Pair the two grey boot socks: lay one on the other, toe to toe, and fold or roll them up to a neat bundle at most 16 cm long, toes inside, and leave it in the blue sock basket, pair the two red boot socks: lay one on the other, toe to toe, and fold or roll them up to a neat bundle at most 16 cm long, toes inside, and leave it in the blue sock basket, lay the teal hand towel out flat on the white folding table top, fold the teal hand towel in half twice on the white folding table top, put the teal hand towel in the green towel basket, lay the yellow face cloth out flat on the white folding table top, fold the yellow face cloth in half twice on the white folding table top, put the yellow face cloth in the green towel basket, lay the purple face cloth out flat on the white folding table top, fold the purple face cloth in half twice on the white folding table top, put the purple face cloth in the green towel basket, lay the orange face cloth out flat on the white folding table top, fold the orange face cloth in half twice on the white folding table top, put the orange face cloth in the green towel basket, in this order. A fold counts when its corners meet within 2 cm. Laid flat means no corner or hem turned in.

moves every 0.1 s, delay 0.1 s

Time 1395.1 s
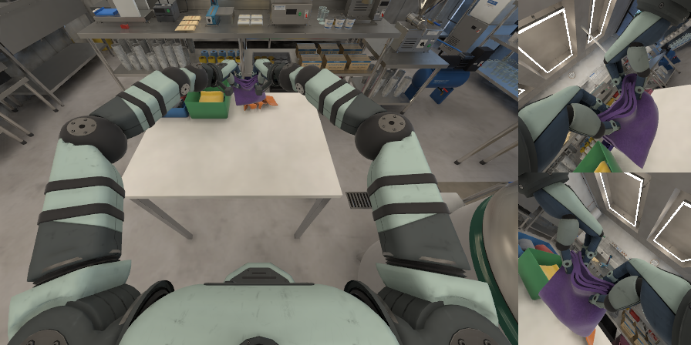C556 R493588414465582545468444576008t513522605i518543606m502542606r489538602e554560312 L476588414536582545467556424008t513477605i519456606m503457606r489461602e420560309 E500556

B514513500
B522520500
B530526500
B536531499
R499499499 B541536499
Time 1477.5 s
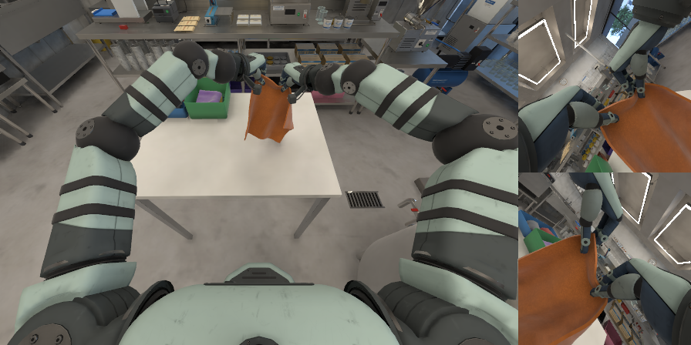C556 R518584397478586545462449578000t516532607i519546607m503541607r489538602e582554301 L497577397525587543455550426000t518466606i513454606m503459605r489462602e425561311 E500556

hold
hold
hold
hold
R502502499499502500500 L496496499500499500500
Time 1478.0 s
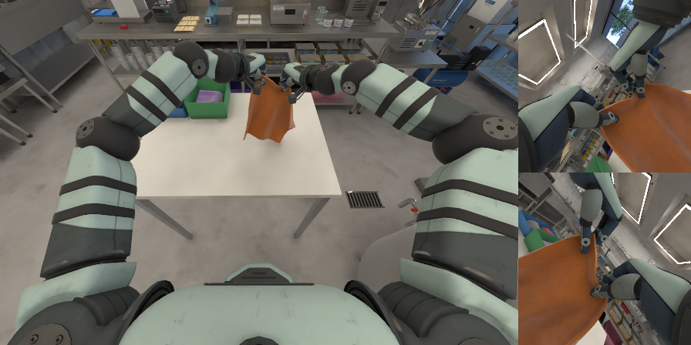C556 R518584397478586545462449578000t516532607i519546607m503541607r489538602e582554301 L497577397525587543455550426000t518466606i513454606m503459605r489462602e425561311 E500556

R501502498499502502500 L496495498499498500500
R498502496499502505500 L496494497498497500500
R496502495499503508500 L496494496498496500500
R495502494498505511500 L495494496497495499500
R493502493498505513500 L495494495496494499500
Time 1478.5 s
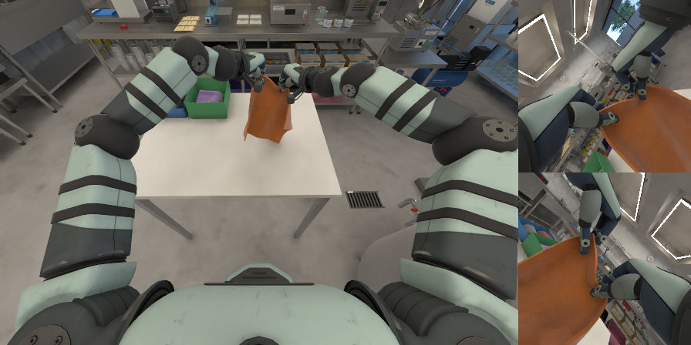C556 R517584396473585545469448579000t516532607i519546607m503541607r489538602e583555301 L496576396524588541458548423000t518466606i513454606m503459605r489462602e425560311 E500556

R491501493498504514500 L495493495496493500500
R491500493498504514500 L495494495496493500500
R492500492497505513500 L495495495496494500500
R492500492497505513500 L495495494496494501500
R491500492497504514500 L495494494496494501500
